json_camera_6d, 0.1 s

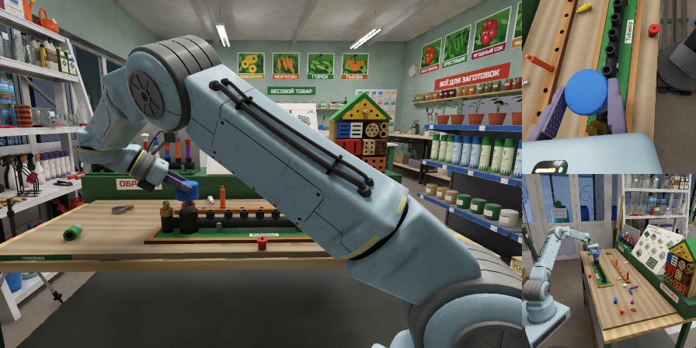R -175 31 641, 81 48 34, 29 19 -94, 52. Base. Camera 288, 0 -98 -18
{"arm": {"position": [-0.175, 0.031, 0.641], "rotation": [0.511, -0.859, -0.018, 0.285, 0.189, -0.940], "gripper": 0.052}, "base": [0.000, 0.000, 0.000]}

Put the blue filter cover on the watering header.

{"arm": {"position": [-0.175, 0.036, 0.642], "rotation": [0.507, -0.862, -0.008, 0.285, 0.177, -0.942], "gripper": 0.042}, "base": [0.000, 0.000, 0.000]}
